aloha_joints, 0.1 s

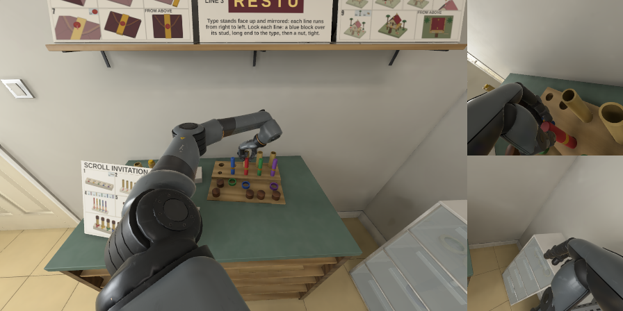R joints 74 83 -41 124 81 -89 59, 543 -205 431, 0 0 -100, 100 0 0, 96, tips 17 -13 122, 29 106 123, 6 107 125, -18 107 121. L joints 54 72 -54 65 -127 102 -67, 553 529 134, -1 1 -100, 39 -92 -1, 13, tips 17 -32 123, 25 -61 124, 6 -61 124, -13 -41 63. Torso joints 667. Base. Head 52 37. Camera 104 69 636, 49 63 -60, 79 -62 0
[0.934, 1.259, -0.935, 1.131, -2.216, 1.777, -1.161, 0.14, 0.017, -0.032, 0.123, 0.025, -0.061, 0.124, 0.006, -0.061, 0.124, -0.013, -0.041, 0.063, 1.288, 1.443, -0.714, 2.165, 1.415, -1.545, 1.033, 1.00, 0.017, -0.013, 0.122, 0.029, 0.106, 0.123, 0.006, 0.107, 0.125, -0.018, 0.107, 0.121, 0.667, 0.000, 0.000, 0.000, 0.908, 0.647]

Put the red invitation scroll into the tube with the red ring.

[0.957, 1.283, -0.930, 1.149, -2.207, 1.806, -1.174, 0.00, 0.019, -0.052, 0.116, 0.024, -0.051, 0.121, 0.006, -0.051, 0.120, -0.013, -0.040, 0.061, 1.287, 1.444, -0.713, 2.166, 1.416, -1.544, 1.033, 1.00, 0.017, -0.013, 0.122, 0.029, 0.106, 0.124, 0.006, 0.107, 0.125, -0.018, 0.107, 0.121, 0.667, 0.000, 0.000, 0.000, 0.907, 0.647]
